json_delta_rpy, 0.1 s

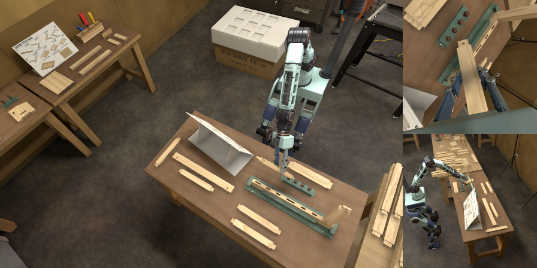R 646 126 203, 54 26 -80, 44 73 53, 44. Base. Camera 1247 165 1353, -42 -37 -83, -53 84 -11

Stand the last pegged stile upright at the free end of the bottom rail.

{"arm": {"position": {"x": 5.2, "y": -9.0, "z": 0.4}, "rotation": {"roll": -4.1, "pitch": -3.6, "yaw": 1.5}, "grip": 0.25}}
